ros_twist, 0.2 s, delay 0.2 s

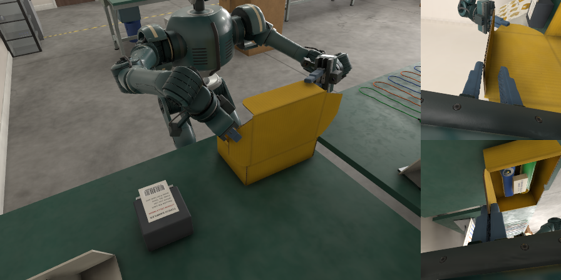R 608 -219 1011, 1 57 -82, -100 4 1, 2. L 568 55 1043, 30 -95 6, 15 -1 -99, 25. Base. Camera 1053 -516 1441, -69 35 -64, 49 87 -5

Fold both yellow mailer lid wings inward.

right_twist: {linear: {x: 0.000, y: 0.000, z: 0.000}, angular: {x: 0.00, y: 0.00, z: 0.00}}
right_gripper: {position: 0.000}
left_twist: {linear: {x: -0.009, y: 0.154, z: 0.104}, angular: {x: 0.07, y: 1.67, z: -0.04}}
left_gripper: {position: 0.030}
cmd_vel: {linear: {x: 0.000, y: 0.000}, angular: {z: 0.00}}
